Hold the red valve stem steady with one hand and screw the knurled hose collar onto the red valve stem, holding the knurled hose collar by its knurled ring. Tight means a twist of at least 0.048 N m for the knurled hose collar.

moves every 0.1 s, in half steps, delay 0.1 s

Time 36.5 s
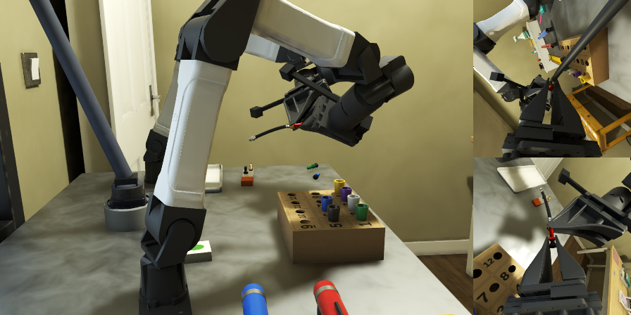C514 R530544474476548585539425553013 L526544477494531405545586524011

L502498502502500498500
L502498500518496478500
L502496502539490452500
L503496503555484434500
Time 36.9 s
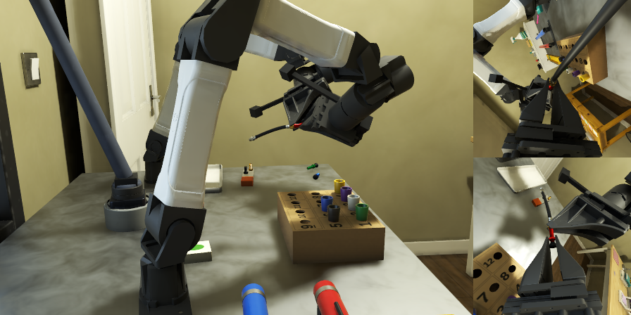C514 R530544474476548585539425553013 L526544477500541409555576534011

L505498505560484429500
L506498507566482428500
L506496507569480425500
L506496509573478422500
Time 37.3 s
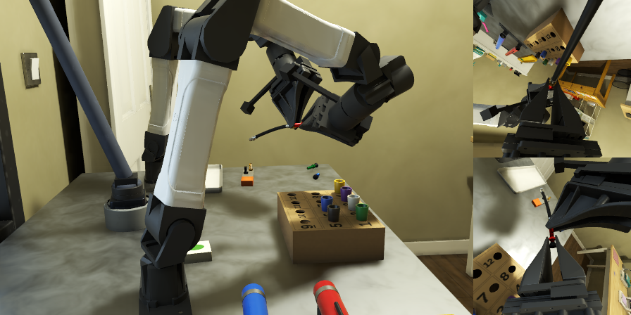C514 R530543474476547585539425553013 L526544477536567435573523564011

L506496509575476422500
L506504509579476421500
L506512509579476423500
L504510509578478425500
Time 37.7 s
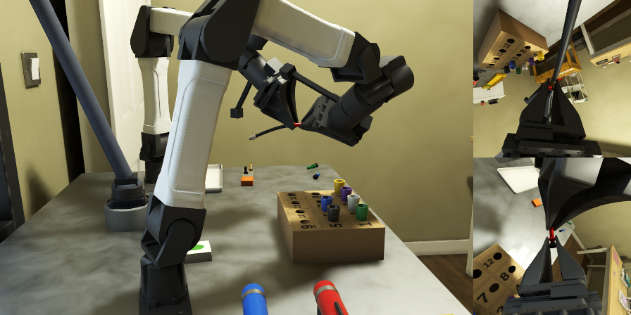C514 R530544474476548585539425553013 L528545478578559479555452568011

L502506508576478430500
L499506506571480435500
L499504504566482438500
L496504501562484445500
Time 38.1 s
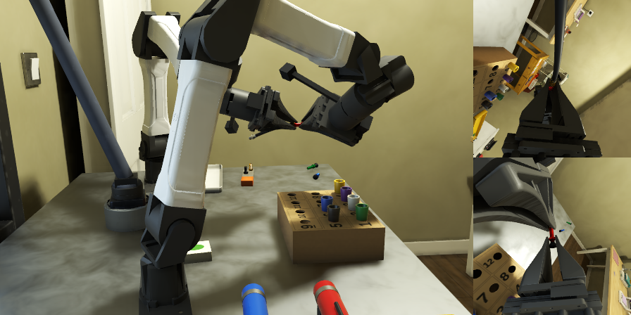C514 R530543474476547585539425553013 L528544479598518511512409541011

L492506502552484456516
L493510504533490474500
hold
L494504501506500499500
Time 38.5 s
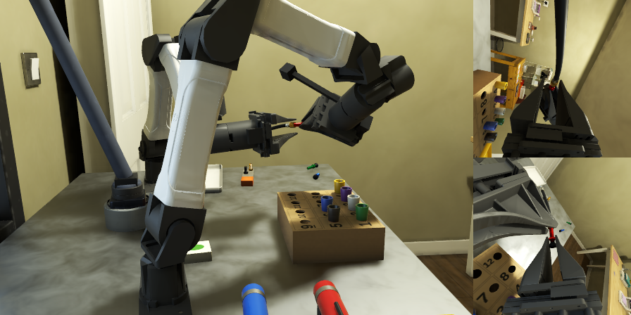C514 R530543474476547585539425553013 L527544479598494520490402519027

L496502499498502502500
L504496499481506517500
L508486500460512533500
L502472502441516546500
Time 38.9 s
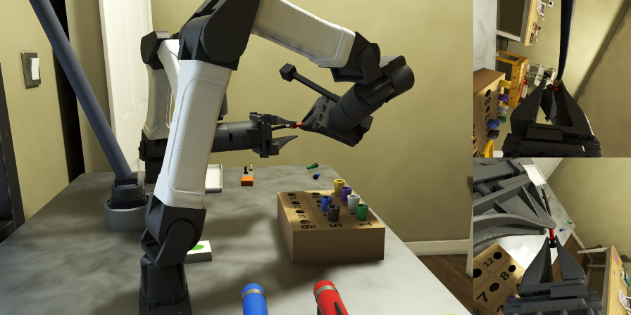C514 R530544474476548585539425553013 L528545478599507515503404528027

L499478506432516554500
L498484509430516563500
L497488505427518568500
L494488499424520572500
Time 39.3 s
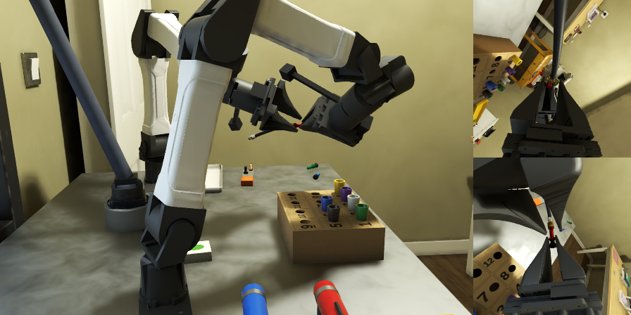C514 R530544474476548585539425553013 L529544478587549489544436563027

L489490498423520577500
L487494497424520581500
L489500496424520581500
L493502497426520580500
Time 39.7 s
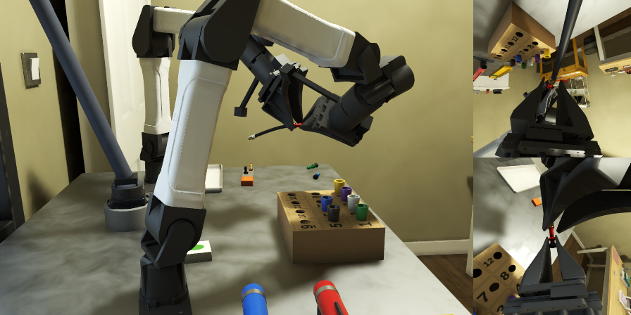C514 R530544474476548585539425553013 L528544477549569446572503570027

L492504502430520579500
L495496503433518575500
L497494503437516567500
L500490502444512560500
